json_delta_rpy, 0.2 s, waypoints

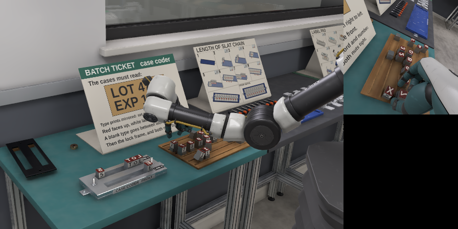R 505 -420 82, 16 -16 -97, -70 -72 0, 13, tips 15 27 124, 15 67 125, 6 43 71, -10 41 63, -22 40 58. Base. Camera 335 744 637, 14 -91 -38, -98 -17 5

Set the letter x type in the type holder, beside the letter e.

{"arm": {"position": {"x": -2.9, "y": -11.8, "z": -13.1}, "rotation": {"roll": 0.5, "pitch": 0.4, "yaw": -0.1}, "thumb": {"thumb_x": 0.1, "thumb_y": -0.3, "thumb_z": 0.0}, "index": {"index_x": -0.2, "index_y": -0.4, "index_z": -0.1}, "middle": {"middle_x": 0.0, "middle_y": 0.0, "middle_z": 2.0}, "ring": {"ring_x": 0.0, "ring_y": 0.0, "ring_z": 2.0}, "little": {"little_x": 1.0, "little_y": 0.0, "little_z": 1.0}}, "base": {"forward": 0.0, "left": -0.1, "turn_left": 0.0}}
